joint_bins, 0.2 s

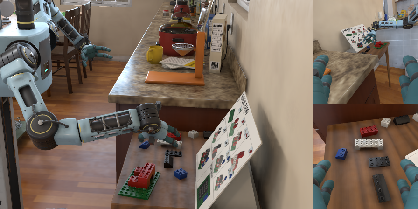R joints 29 48 -20 83 96 -77 25, 542 -249 98, 23 73 -65, 95 -31 -1, 109, tips 18 -63 131, 19 62 131, -19 62 131, -19 -62 131. L joints 30 128 -80 120 23 79 117, 283 339 242, 42 -91 -7, -89 -40 -21, 112, tips 19 66 131, 19 -66 131, -19 -66 131, -19 66 131. Torso joints 631. Base. Camera 432 -1496 682, 7 94 -35, 100 -7 3

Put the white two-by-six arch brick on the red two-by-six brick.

141 109 114 122 112 136 139 249 128 128 128 128 128 128 128 128 128 128 128 128 128 128 128 128 128 128 128 255 128 128 128 128 128 128 128 128 128 128 128 128 128 128 128 128
